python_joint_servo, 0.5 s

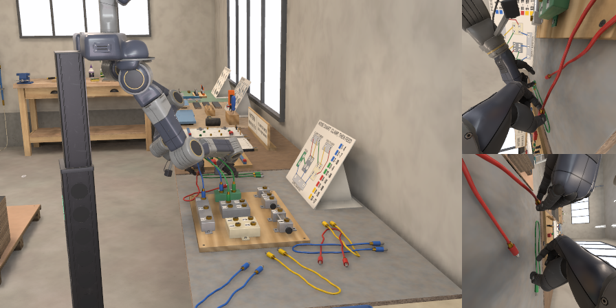R joints 17 34 -64 60 83 -42 -120, 524 75 904, 57 33 -75, -42 91 8, 14, tips 15 27 124, 15 67 125, 6 43 74, -10 40 66, -21 39 59. L joints 16 54 -136 98 -3 -101 80, 382 119 911, 35 62 -71, -91 42 -8, 2, tips 14 -35 124, 16 -59 125, 6 -45 62, -10 -43 55, -22 -42 50. Torso joints 741. Base. Camera -211 -1888 1524, 34 91 -25, 94 -35 -1
right.servo_j([0.297, 0.589, -1.122, 1.050, 1.448, -0.737, -2.100])
right.gripper.move(0.014)
right.move_thumb(0.015, 0.027, 0.124)
right.move_index(0.015, 0.067, 0.125)
right.move_middle(0.006, 0.043, 0.074)
right.move_ring(-0.010, 0.040, 0.066)
right.move_little(-0.021, 0.039, 0.059)
left.servo_j([0.284, 0.942, -2.374, 1.703, -0.060, -1.767, 1.400])
left.gripper.move(0.002)
left.move_thumb(0.014, -0.035, 0.124)
left.move_index(0.016, -0.059, 0.125)
left.move_middle(0.006, -0.045, 0.062)
left.move_ring(-0.010, -0.043, 0.055)
left.move_little(-0.022, -0.042, 0.050)
torso.move(0.741)
base.move(0.000, 0.000, 0.000)

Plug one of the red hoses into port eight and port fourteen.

right.servo_j([0.388, 0.504, -1.157, 1.123, 1.389, -0.755, -2.118])
right.move_thumb(0.015, 0.026, 0.124)
right.move_middle(0.006, 0.044, 0.073)
left.gripper.move(0.000)
left.move_thumb(0.016, -0.052, 0.118)
left.move_index(0.019, -0.042, 0.119)
left.move_middle(0.006, -0.045, 0.063)
left.move_ring(-0.011, -0.044, 0.055)
left.move_little(-0.022, -0.042, 0.051)
